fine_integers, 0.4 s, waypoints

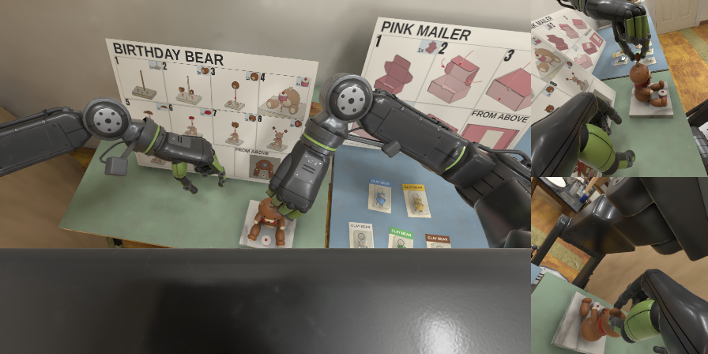R 230 -43 141, -6 25 -97, -92 36 15, 2, tips 15 34 124, 16 59 125, 7 45 65, -10 42 57, -22 41 52. L 291 127 99, -32 -15 -94, -24 97 -7, 28, tips 15 -17 124, 15 -77 125, 6 -44 75, -10 -40 66, -21 -39 60. Base. Head 0 66. Camera 82 1 613, 41 0 -91, 0 -100 0
22969,-4265,14059,-16814,25189,3669,239,1537,3432,12386,1586,5869,12477,686,4472,6451,-1006,4228,5750,-2161,4131,5219,29131,12748,9920,3269,-27777,1572,2840,1468,-1672,12449,1531,-7667,12546,638,-4355,7469,-981,-4035,6629,-2137,-3902,5990,0,0,0,0,11496

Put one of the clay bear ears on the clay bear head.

23067,-3713,13400,-16919,25106,3489,0,1565,4021,12211,1674,5295,12293,669,4504,6355,-1016,4222,5738,-2129,4141,5095,29143,12745,9919,3258,-27905,1533,2815,1474,-1686,12449,1532,-7673,12543,604,-4425,7437,-983,-4038,6637,-2114,-3906,6056,2,25,2,0,11490
